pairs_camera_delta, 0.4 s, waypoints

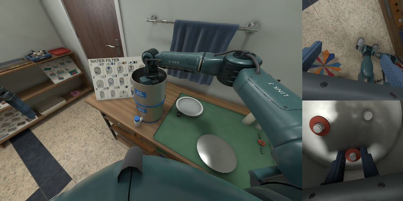R 9 -23 567, 5 77 64, 89 -33 33, 29. L -439 57 310, 0 71 71, 95 -22 23, 110. Base. Head -8 45. Camera 562, 0 -71 -70

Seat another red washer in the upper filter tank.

R: position x=+0 y=+3 z=+2 grip=+15 | base forward=+0 left=+0 turn_left=+0.0 | head pan=+0.1 tilt=+0.0
